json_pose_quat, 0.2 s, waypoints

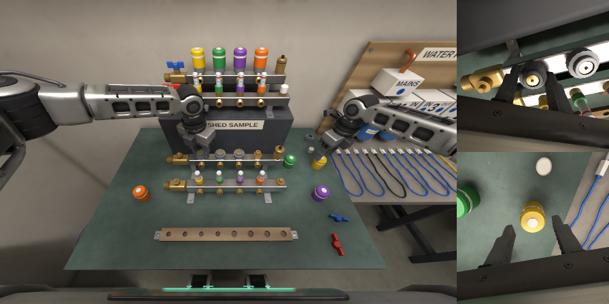R 488 -372 875, 1 0 -100, 43 -90 1, 56. L 463 98 912, 1 0 -100, -48 -88 0, 38. Base. Head 0 50. Camera 117 0 1331, 64 0 -77, 0 -100 0
{"right": {"position": [0.488, -0.372, 0.875], "rotation": [0.002, 0.976, 0.218, 0.002], "gripper": 0.056}, "left": {"position": [0.463, 0.098, 0.912], "rotation": [0.001, -0.968, 0.249, -0.002], "gripper": 0.038}, "base": [0.000, 0.000, 0.000], "head": [0.000, 0.874]}

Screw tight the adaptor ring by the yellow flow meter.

{"left": {"rotation": [0.000, -0.884, 0.468, 0.002], "gripper": 0.000}, "head": [-0.001, 0.871]}
